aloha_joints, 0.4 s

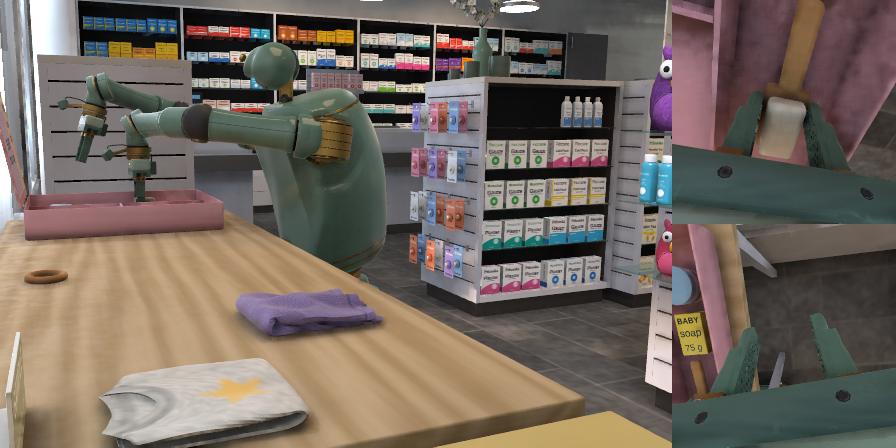R joints 124 47 -88 80 124 -108 62, 671 -314 159, 30 4 -95, 9 -100 -1, 47. L joints 118 -18 -97 56 135 -106 105, 536 -147 43, 0 0 -100, -2 -100 0, 37. Torso joints 145. Base. Camera 796 1743 267, -41 -90 -15, -91 41 1
[2.052, -0.310, -1.687, 0.972, 2.356, -1.842, 1.836, 0.34, 2.164, 0.826, -1.536, 1.392, 2.172, -1.880, 1.080, 0.42, 0.145, 0.000, 0.000, 0.000]

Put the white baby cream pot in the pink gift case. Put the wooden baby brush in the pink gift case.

[2.006, -0.310, -1.705, 0.977, 2.303, -1.800, 1.820, 0.18, 2.164, 0.826, -1.536, 1.392, 2.172, -1.880, 1.080, 0.42, 0.145, 0.000, 0.000, 0.000]
